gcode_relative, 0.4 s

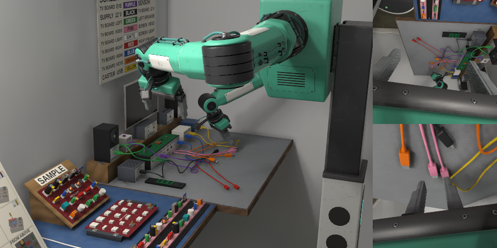R 406 -448 59, -34 -38 -86, 75 -67 0, 30. L 377 305 389, 3 -51 -86, 99 -10 10, 110. Base. Camera -226 1705 803, 34 -89 -29, -93 -36 1

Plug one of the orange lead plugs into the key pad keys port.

T1 G91 G1 X-0.1 Y1.1 Z-2.3 A1.1 B-0.9 C0.0 S29.7
